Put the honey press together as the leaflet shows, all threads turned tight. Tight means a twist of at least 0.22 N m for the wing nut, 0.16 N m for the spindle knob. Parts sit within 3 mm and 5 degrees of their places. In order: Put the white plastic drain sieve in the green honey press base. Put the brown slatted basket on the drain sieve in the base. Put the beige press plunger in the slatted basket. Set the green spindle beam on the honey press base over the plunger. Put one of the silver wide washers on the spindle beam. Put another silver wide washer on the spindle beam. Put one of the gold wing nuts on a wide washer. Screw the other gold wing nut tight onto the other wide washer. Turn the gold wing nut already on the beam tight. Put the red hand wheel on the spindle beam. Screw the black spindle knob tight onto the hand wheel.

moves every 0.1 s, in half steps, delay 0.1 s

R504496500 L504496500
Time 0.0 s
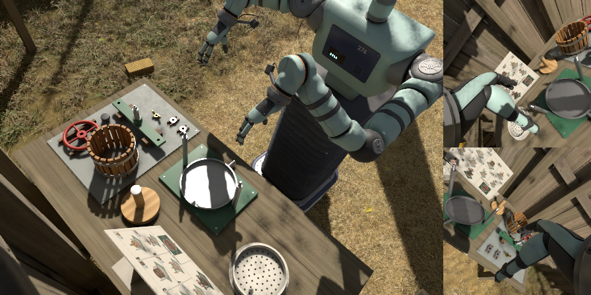C556 R508677457500600500425500434081t513490603i518589604m503590605e519662541 L534673378500600500575500566081t513510603i518411604m503411605e610668367

B503497500
B511490501
B522481503
B531473504
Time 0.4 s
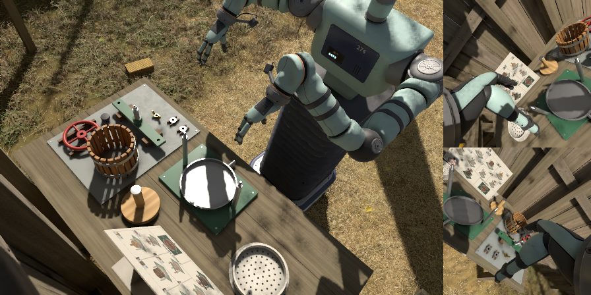C556 R505676457499600500425500434081t513490603i518589604m503590605e516662541 L532672378499600500575500566081t513510603i518411604m503411605e607668367

B538467504
B543463504
B544462504
B541464504
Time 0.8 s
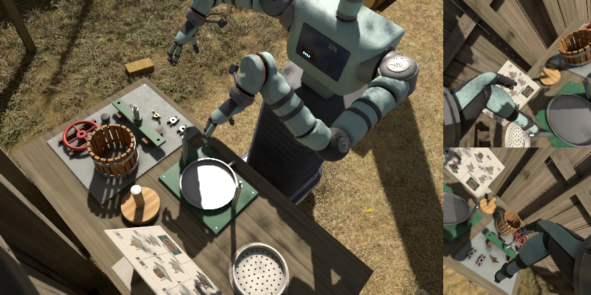C556 R480678455501600500426501433081t513490603i518589604m503590605e493663539 L508673376501600500574499567081t513510603i518411604m503411605e587668367

B536468504
B529475504
B520483502
B509492501
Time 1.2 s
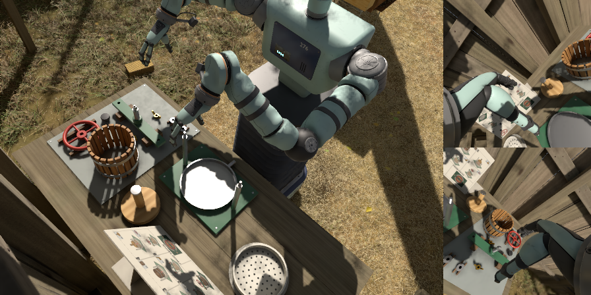C556 R460678453501600500426501432081t513490603i518589604m503590605e471662537 L489673375501600500573500568081t513510603i518411604m503411605e567668366

hold
hold
hold
hold
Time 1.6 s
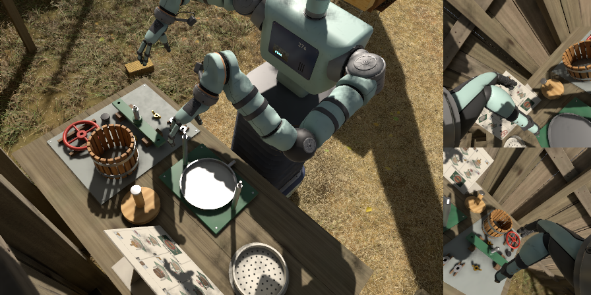C556 R461677453500600500427500432081t513490603i518589604m503590605e468662537 L489672375500600500573500568081t513510603i518411604m503411605e564668366

hold
L498500500
hold
hold
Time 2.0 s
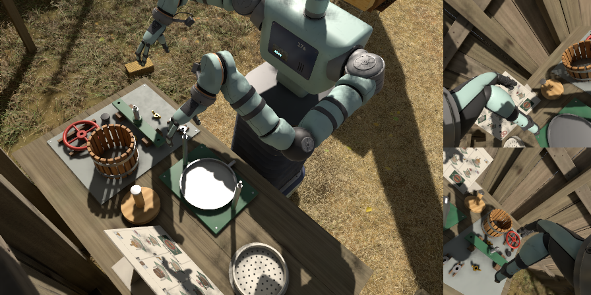C556 R459678453501600500426500432081t513490603i518589604m503590605e468662537 L488673375501600500573500568081t513510603i518411604m503411605e564668366

hold
hold
L502500500
R502496500e498502496 L500506500e503496490
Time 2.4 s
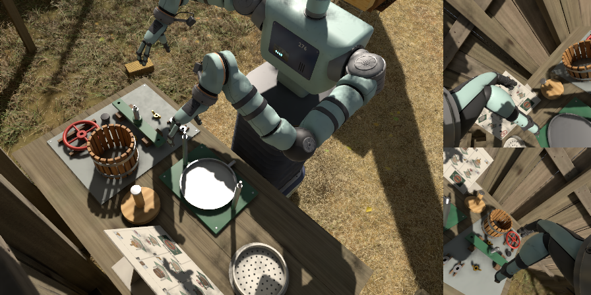C556 R460677453500600500427500432081t513490603i518589604m503590605e468662537 L488673375500600500573500568081t513510603i518411604m503411605e564668366

Re496504496 L502512500e504494481
R504494500e493504495 L504516500e504500481
Re493504495 L504520500e502504482
Re491506495 L504526500e502508480
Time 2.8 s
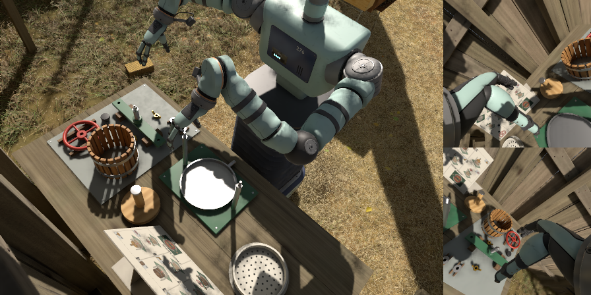C556 R459677453500600500427500432081t513490603i518589604m503590605e467663537 L488677375500600500573500568081t513510603i518411604m503411605e565668363

R502494502e491508495 L504530500e500514480
Re491508495 L502532500e498514480
Re491508493 L502534500502500500500e498514478
Re491510493 L504536500e498518478
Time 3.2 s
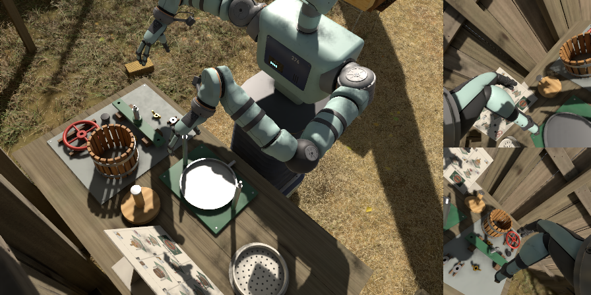C556 R459677453500600500427500432081t513490603i518589604m503590605e466664536 L488685375500600500573500568081t513510603i518411604m503411605e566670358

Re493510491 L504536500e498518478
Re493512491 L504536500e496516480
Re493514489 L504536500e496516480
Re493518489 L504534502e496514482
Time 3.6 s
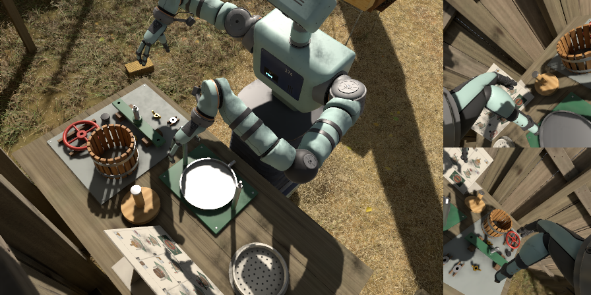C556 R459677453500600500427500432081t513490603i518589604m503590605e464666535 L488695375501600501573499568081t513510603i518411604m503411605e565674353

Re493518487 L504530502e494512485
R504498500e493518487 L504526502e497508486
Re493518487 L504524500e497506488
Re493516487 L504516500e497502490
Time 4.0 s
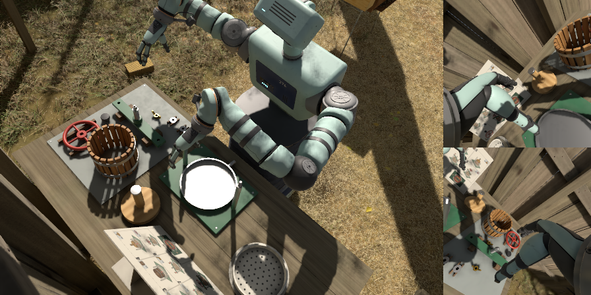C556 R459677453500600500427500432081t513490603i518589604m503590605e463669533 L488702375500600501573499568081t513510603i518411604m503411605e565676349

L504512502500500500500e497500494
R502498502 L504506502e500490498
Le506486497
hold
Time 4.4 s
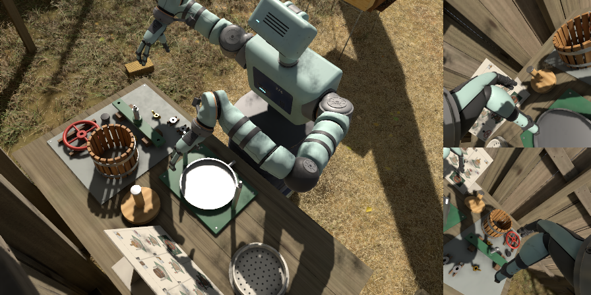C556 R459677453500600500427500432081t513490603i518589604m503590605e463671531 L488705375501600500573499568081t513510603i518411604m503411605e565674347

hold
hold
hold
hold
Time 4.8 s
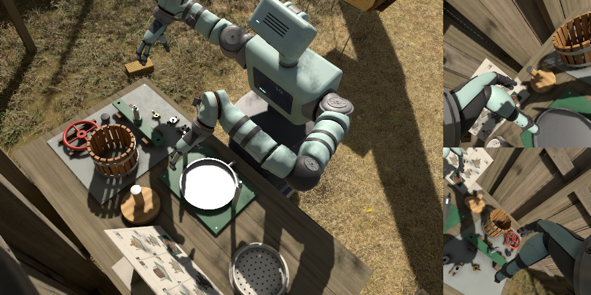C556 R459677453500600500427500432081t513490603i518589604m503590605e462671531 L488705375501600500573499568081t513510603i518411604m503411605e566673347

hold
L504498500500500502500
L506500497504502504500
L507502493508504503500
L509502489511506505500e514536484
